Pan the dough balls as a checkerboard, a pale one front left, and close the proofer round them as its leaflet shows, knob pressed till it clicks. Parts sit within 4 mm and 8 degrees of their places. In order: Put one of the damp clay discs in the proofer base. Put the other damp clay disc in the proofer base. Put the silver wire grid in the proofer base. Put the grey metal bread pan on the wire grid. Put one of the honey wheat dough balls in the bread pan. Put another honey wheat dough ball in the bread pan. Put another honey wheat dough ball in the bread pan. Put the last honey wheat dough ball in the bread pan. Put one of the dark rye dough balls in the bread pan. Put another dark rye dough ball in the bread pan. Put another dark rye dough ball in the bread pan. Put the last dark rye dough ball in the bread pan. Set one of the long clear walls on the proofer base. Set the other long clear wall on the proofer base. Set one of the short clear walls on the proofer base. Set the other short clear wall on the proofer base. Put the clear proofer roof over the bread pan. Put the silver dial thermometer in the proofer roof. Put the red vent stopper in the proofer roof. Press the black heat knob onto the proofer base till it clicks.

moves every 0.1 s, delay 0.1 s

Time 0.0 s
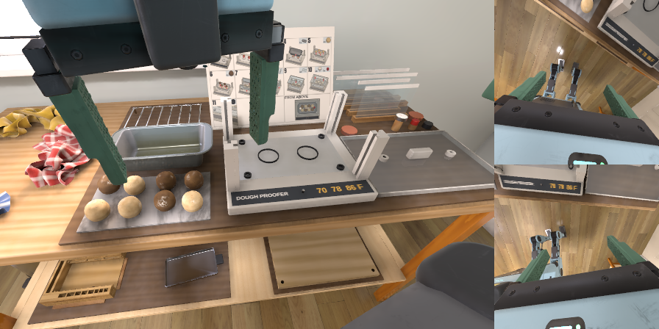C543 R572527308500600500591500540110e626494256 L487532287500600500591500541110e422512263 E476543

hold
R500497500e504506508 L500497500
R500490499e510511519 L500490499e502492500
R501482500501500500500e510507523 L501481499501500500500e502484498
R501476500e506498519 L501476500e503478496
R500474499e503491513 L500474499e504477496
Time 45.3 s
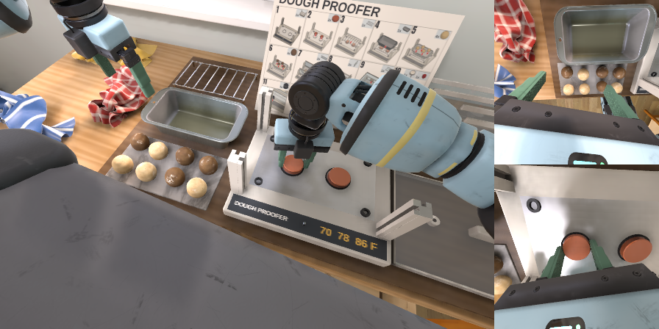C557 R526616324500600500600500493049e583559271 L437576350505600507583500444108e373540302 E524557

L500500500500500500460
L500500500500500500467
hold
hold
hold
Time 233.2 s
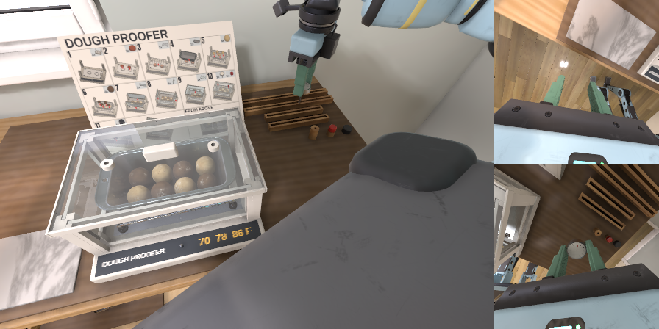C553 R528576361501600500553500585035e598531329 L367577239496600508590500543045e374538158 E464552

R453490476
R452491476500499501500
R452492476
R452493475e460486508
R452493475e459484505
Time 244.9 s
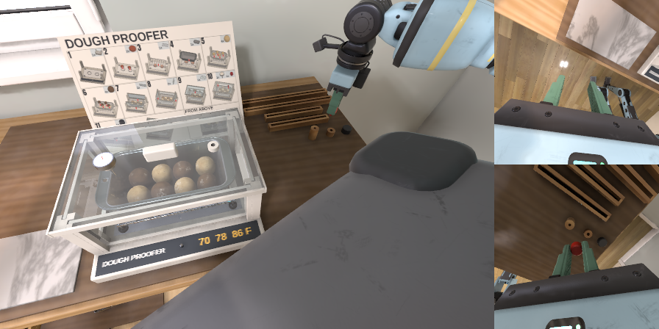C553 R554597369501600500552499585021e613541319 L367577239496600508590500543045e374539159 E464552

R460481475e485491513
R458483474e482489513
R458486474e479488513
R458486474e476486515
R457486473499500501500e473485515
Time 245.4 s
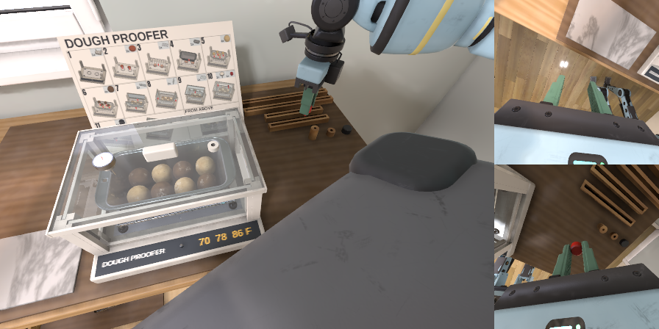C553 R532586355501600500552499585021e604534326 L367577239496600508590500543045e374538159 E464552

R457485473e469484515
R459486474e468486514
R458486474e465485513
R457486474e463482511
R457485474
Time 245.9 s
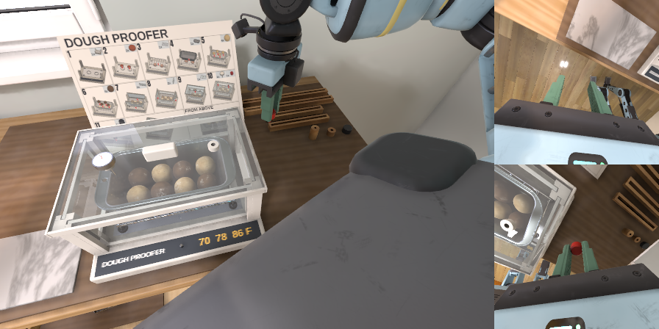C553 R511579342501600500552500585021e587526334 L367577238496600508590500543045e374538159 E464552

R458485474
R459487474
R462494477e460487502
R467501480
R479508487
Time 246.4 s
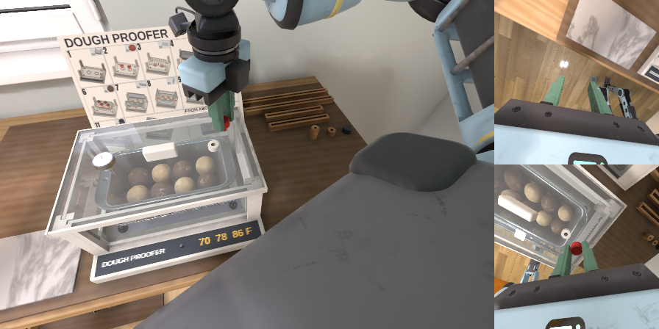C553 R486572327501600500552499585021e564517337 L367577238496600508590500543045e374538159 E464552

R491512495
R498509499
hold
hold
hold
hold
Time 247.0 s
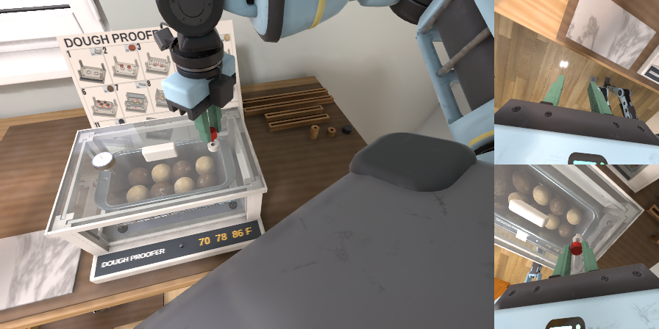C553 R482576325500600500552500585021e558518338 L367577238496600508590500543045e374538159 E464552

hold
R500501501
R500503501500501500500
R500505501
R500506501
R500506501
R500506500
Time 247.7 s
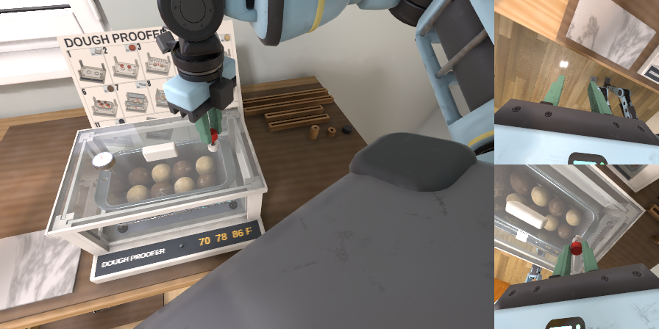C553 R482578325500600500553500585021e558518338 L367577238496600508590500543045e374538158 E464552

R500505500
R500505501
R500506500
R500506500
R500506500
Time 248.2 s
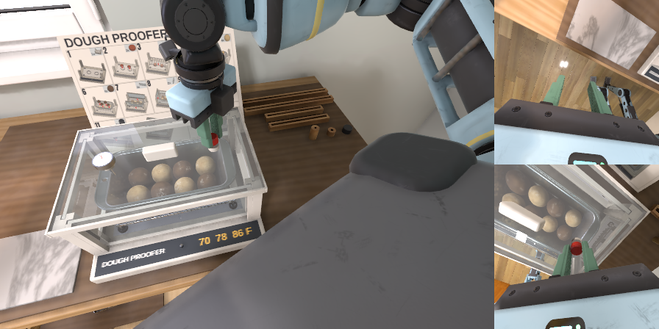C553 R482581325500600500553500585021e558520339 L367577238496600508590500543045e374538158 E464552

R500505500
R500505500
hold
R500500500
hold
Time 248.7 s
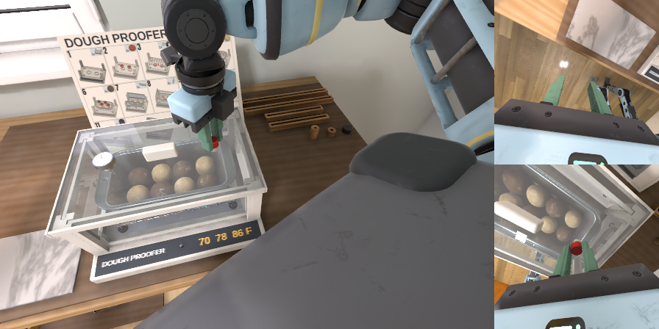C553 R482583326500600500553500585021e557521339 L367577239496600508590500543045e374538159 E464552

hold
hold
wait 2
R500500500500500500523
hold
hold
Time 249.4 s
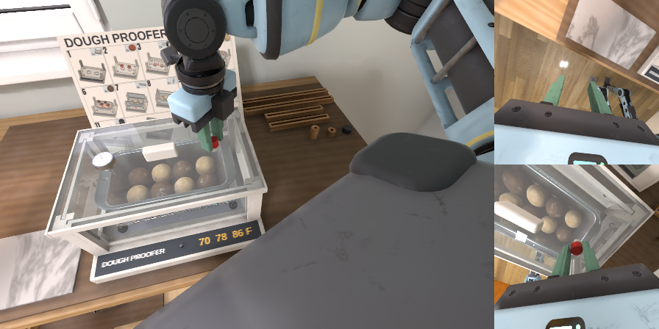C553 R482583325500600500553500585024e558521339 L367577238496600508590500543045e374538158 E464552

hold
R500497500
R500488501
R505480503
R520481509501502501500
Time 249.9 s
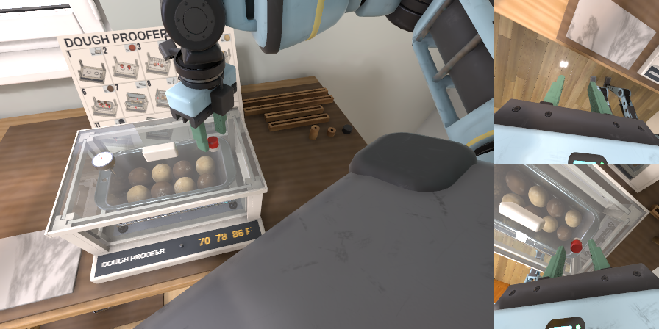C553 R482579326500600500553500585044e558520339 L367577238496600508590500543045e374538158 E464552

R534488517502504503500
R542501521503506503500e550509495
R545513522503506503500e553512491
R545517523503505503500
R546518523504506503500
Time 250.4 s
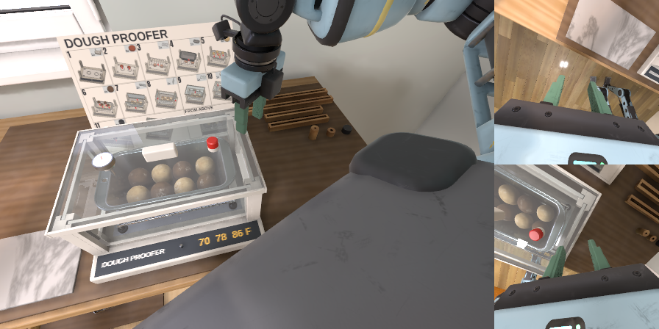C553 R502579336495600505560499580044e579522336 L367577238496600508590500543045e374538158 E464552

R546517523504506503500
R546518523504506503500
R545517523504506504500
R546517523503505504500
R546517523503505503500
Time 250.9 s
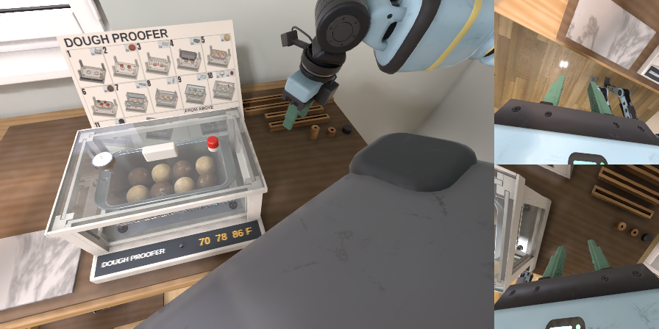C553 R528588348489599513569499572044e607536324 L367576238496600508590500543045e374538158 E464552

R546517523504506503500
R546517523504506503500
R546517523504506503500
R546517523504506503500e520514470
R546517523504506503500e516515472
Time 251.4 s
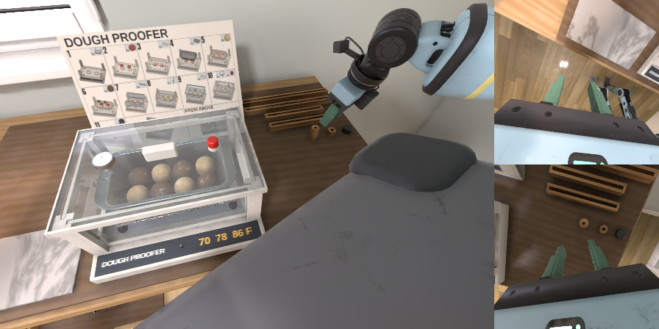C553 R554598361484597521576499565044e624545306 L367576238496600508590500543045e374538158 E464552

R545516523504506504500e513514475
R544517523504505504500
R538522521503505502500
R528523519502504502500
R514520513502502501500
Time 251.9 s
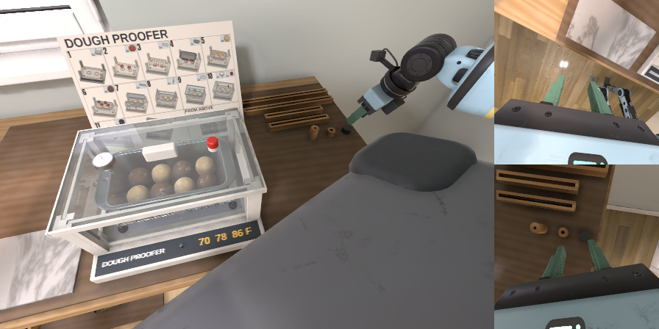C553 R577609373481594528583500556044e631551294 L367577239496600508590500543045e374539159 E464552

R504515508501501500500
R500508503
hold
hold
hold
hold
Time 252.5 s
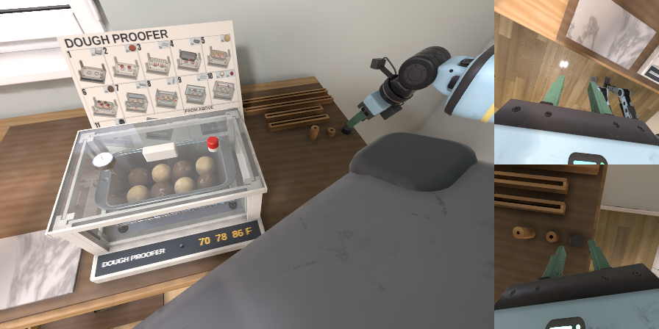C553 R579614376480594529583500555044e630550296 L367577239496600508590500543045e374539159 E464552

R499503500
R498507500500501500500
R497512502
R496516503
R496516504
R497514504
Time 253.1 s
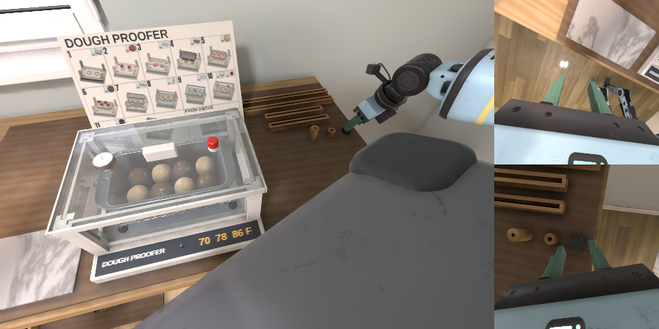C553 R578619377481594529584500555044e629550298 L367577239496600508590500543045e374539159 E464552

R498510503
R499507502
hold
hold
hold
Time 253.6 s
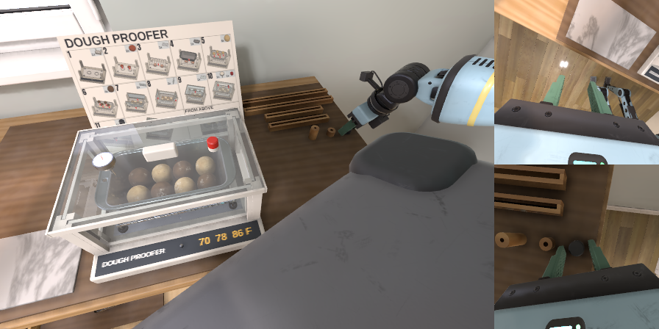C553 R577624378481594529584500555044e627549301 L367577239496600508590500543045e374539159 E464552

R500500500500500500460
R500500500500500500460
R500500500500500500460
hold
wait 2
R501495498e502506495
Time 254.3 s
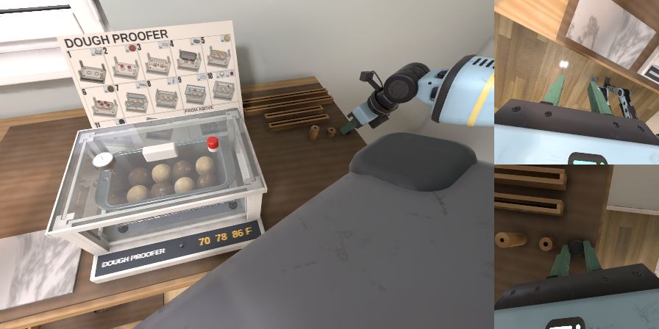C553 R577624378481594529584500555026e627549301 L367577239496600508590500543045e374539159 E464552

R503486495e506506489
R505474492e508504485
R508462488e510504480
R507454484e509505480
R502451482e507506483
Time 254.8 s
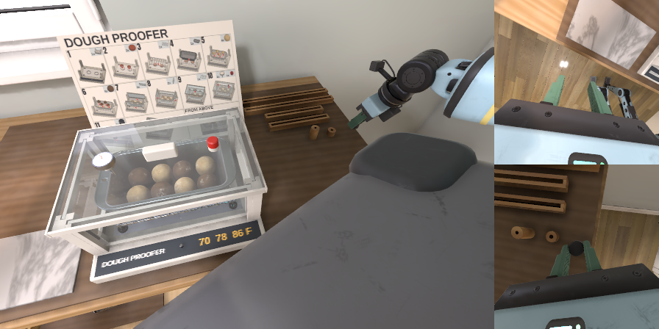C553 R579613375481594530584500555026e631551294 L367577238496600508590500543045e374538158 E464552

R492454481e503503492
R481457479500501500500e501500498
R469464479e497496508
R460472480e493494517
R454480481499500500500
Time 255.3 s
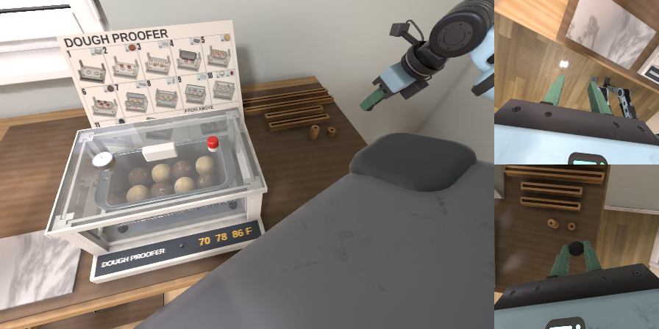C553 R572589364481593530584499554026e632552290 L367577238496600508590500543045e374538159 E464552

R451487482499501500500
R449492483
R449494483
R450495481499500501500
R451495479499501501500
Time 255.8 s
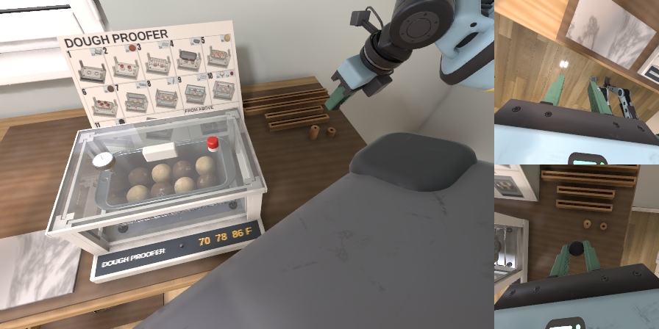C553 R548582355482594530585499553026e624544306 L367577239496600508590500543045e374539159 E464552

R453496476
R454496472
R456495470500501500500e462479529
R458495467e458476528
R460495464e455476525
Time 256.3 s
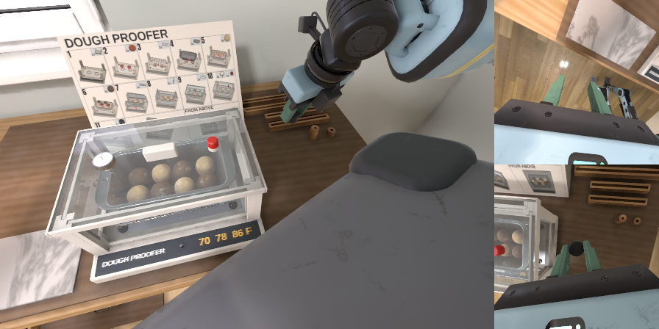C553 R519579340482594531586499551026e606535325 L367577239496600508590500543045e374539159 E464552

R463496461
R466495460499501501500
R468496457
R470496456e443477509
R472497455500501500500e440475504
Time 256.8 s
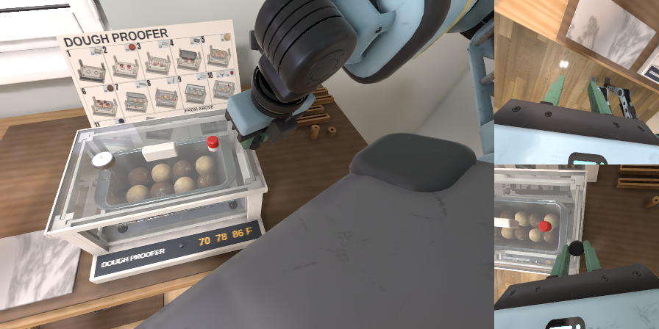C553 R499576319482594531587500550026e578522336 L367576238496600508590500543045e374538158 E464552

R473497454e436477498
R473498454e437481494
R472502455499501500500e436485489
R470509457e435492485
R470518463e440500483
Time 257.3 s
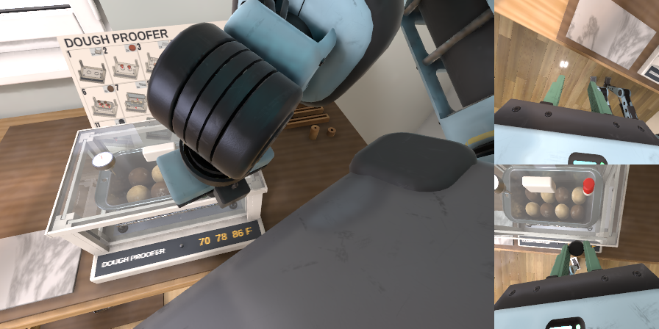C553 R485575296483593532587499549026e542510334 L367577238496600508590500543045e374538159 E464552

R471529472
R475539484
R480546498
R486547508
R490545513e494527505
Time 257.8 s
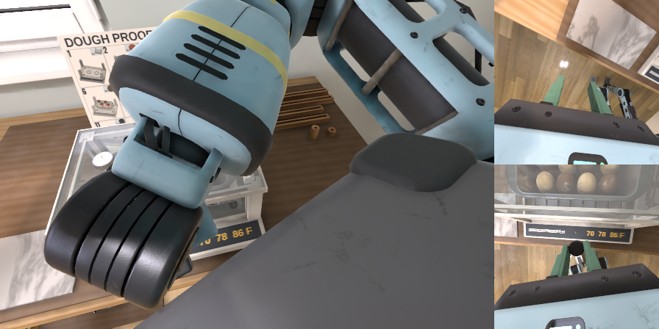C553 R469592281484594531588499548026e516518327 L367576238496600508590500543045e374538159 E464552

R493536513e497521503
R496525510e500514503
R498514505e501509503
R500506502500501500500
R500501501
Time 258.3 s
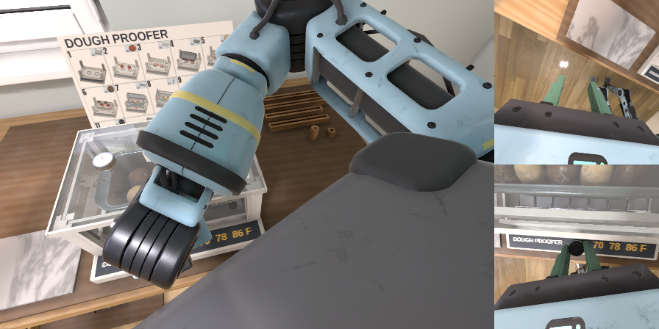C553 R466610286483594531588500548026e514529329 L367577239496600508590500543045e374539158 E464552

hold
hold
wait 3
R500501500
R500503500
R499504501
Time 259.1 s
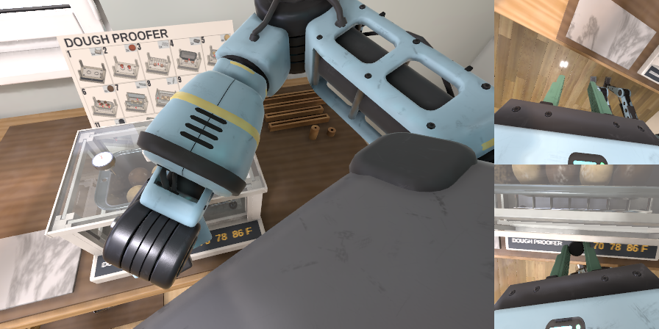C553 R466610286483594531588500548026e514529329 L367576238496600508590500543045e374538158 E464552

R499505501
R500506500
R500506500
R499505501
R499505500
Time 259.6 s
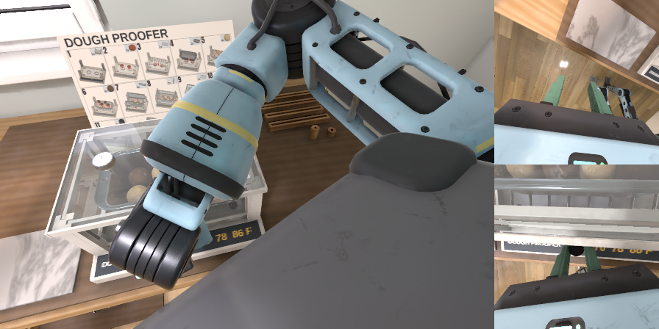C553 R465613287483594531588500548026e513531329 L367576238496600508590500543045e374538158 E464552

R500506500
R500500500
hold
hold
hold
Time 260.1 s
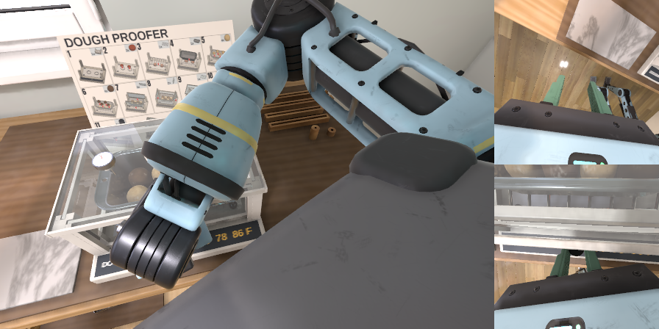C553 R465614287483594531588500548026e513532329 L367576238496600508590500543045e374538159 E464552

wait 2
R500501500
hold
R499501500
hold
R499500499
R500500498
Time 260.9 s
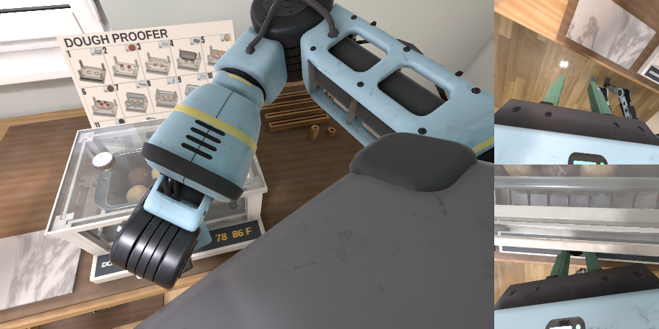C553 R465614287483594531588500548026e513532329 L367576238496600508590500543045e374538158 E464552

hold
R501500498
R502500499
R502500499499500500500
R501500500
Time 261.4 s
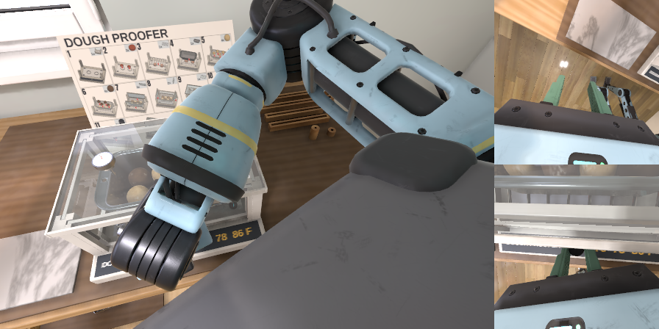C553 R465614287483593532588500547026e513532329 L367577238496600508590500543045e374538158 E464552

hold
R500500501
R499500500
hold
R500500499
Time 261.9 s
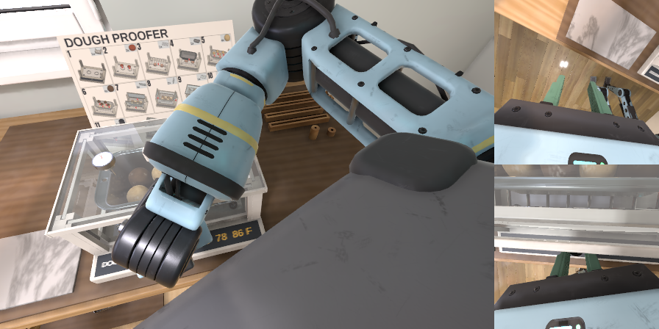C553 R465615287483594531588500547026e513533329 L367576238496600508590500543045e374538158 E464552

hold
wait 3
R500502500
R500503499
R500503500
R500503499
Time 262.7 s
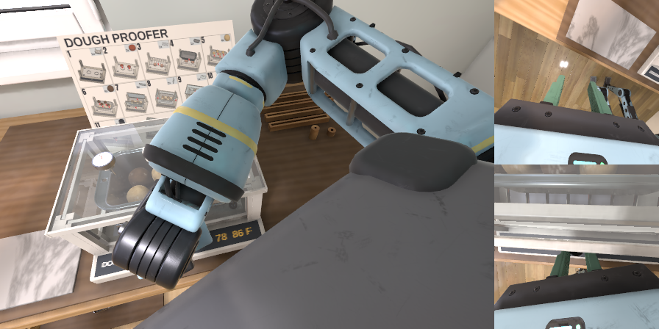C553 R465615287483594531588500547026e513533329 L367576238496600508590500543045e374538158 E464552

R500504500
R500505500
R500506500
R500508500
R500509500
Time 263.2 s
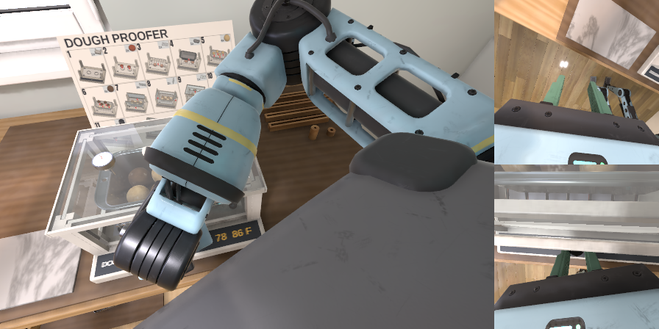C553 R465616287483593532588500547026e513534329 L367576238496600508590500543045e374538159 E464552

R500500500500500500500
R500500500499500500500
hold
hold
hold
